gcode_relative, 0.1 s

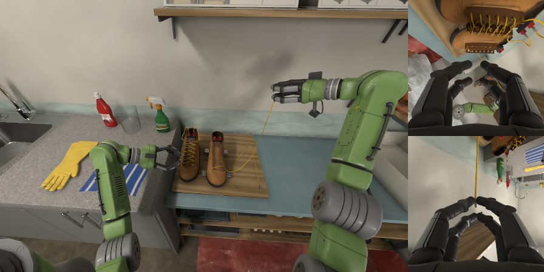R 660 -220 472, 62 70 -36, -76 65 -3, 0, tips 18 -9 146, 18 8 146, -18 7 147, -18 -4 147. L 529 154 219, 34 -83 -45, 83 4 56, 14, tips 18 15 147, 18 -15 146, -18 -14 146, -18 15 146. Base. Camera 116 14 727, 74 4 -67, 6 -100 1

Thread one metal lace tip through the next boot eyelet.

T1 G91 G1 X1.4 Y7.4 Z-22.0 A-2.8 B-0.6 C1.3 S0.0
T2 G91 G1 X0.0 Y0.0 Z0.0 A0.0 B0.0 C0.0 S14.0
